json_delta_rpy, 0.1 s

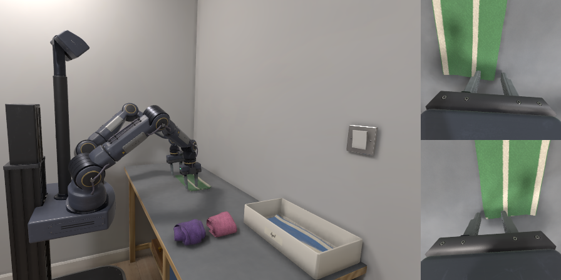R 572 -43 789, 10 0 -100, 99 -3 10, 46. L 579 219 789, 10 -1 -100, -100 2 -10, 46. Base. Camera 65 -1225 1231, 46 88 -14, 89 -46 4

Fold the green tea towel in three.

{"right": {"position": {"x": -0.3, "y": -0.5, "z": -1.0}}, "left": {"position": {"x": 0.1, "y": 0.0, "z": -1.1}}}
